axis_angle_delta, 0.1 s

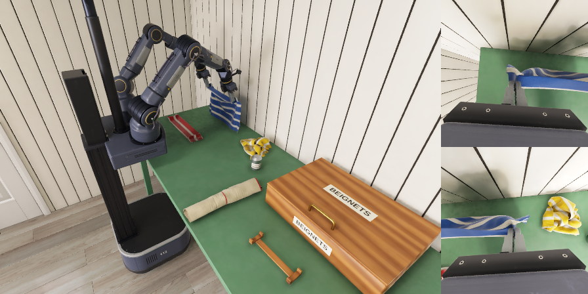R 626 -92 238, 32 0 -95, 0 -100 0, 3. L 626 219 239, 32 0 -95, 0 -100 0, 3. Base. Camera -169 -1231 794, 44 71 -55, 85 -53 -1

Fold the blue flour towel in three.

right position: -1.6 0.2 -0.7; rotation: 0.36 0.93 0.00 0.8; gripper: 0.3
left position: -1.6 0.3 -0.7; rotation: 0.33 0.94 0.06 0.6; gripper: 0.3
base: 0.0 0.0 0.0
